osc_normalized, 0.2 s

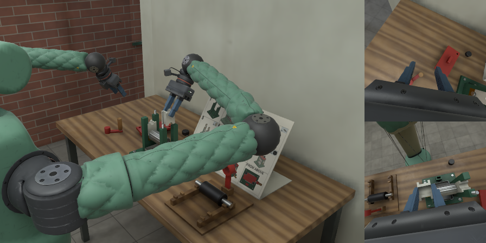R 711 -50 235, -57 15 -81, 25 97 1, 30. L 813 330 205, 57 -3 -82, -5 -100 0, 50. Base. Camera -269 -845 784, 73 54 -42, 60 -80 0

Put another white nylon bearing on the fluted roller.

[0.001, 0.004, -0.030, 0.000, 0.000, 0.000, 1.00, 0.000, 0.000, 0.000, 0.000, 0.000, 0.000, 0.09, 0.000, 0.000, 0.000]
